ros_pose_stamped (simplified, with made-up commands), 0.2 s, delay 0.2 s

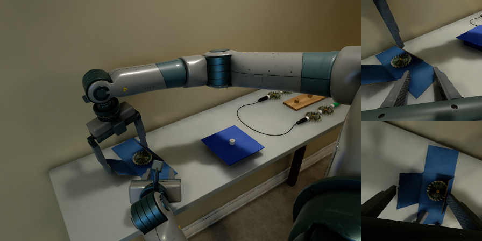R 665 -23 55, -3 -14 -99, -18 -97 15, 127. L 557 -56 18, 56 -69 -45, -78 -63 0, 58. Base. Camera 109 374 640, 52 -63 -57, -78 -62 -3
right_pose: {position: {x: 0.6645, y: -0.0234, z: 0.0555}, orientation: {x: 0.993, y: -0.092, z: -0.006, w: 0.073}}
right_gripper: {position: 0.1271}
left_pose: {position: {x: 0.5567, y: -0.0560, z: 0.0177}, orientation: {x: 0.769, y: -0.366, z: 0.474, w: 0.225}}
left_gripper: {position: 0.0581}
base: {forward: 0.0000, left: 0.0000, turn_left: 0.000}

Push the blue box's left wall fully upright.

right_pose: {position: {x: 0.6602, y: -0.0456, z: 0.0660}, orientation: {x: 0.995, y: -0.092, z: -0.002, w: 0.040}}
left_pose: {position: {x: 0.5567, y: -0.0556, z: 0.0100}, orientation: {x: 0.775, y: -0.369, z: 0.464, w: 0.220}}
base: {forward: 0.0000, left: -0.0002, turn_left: 0.000}
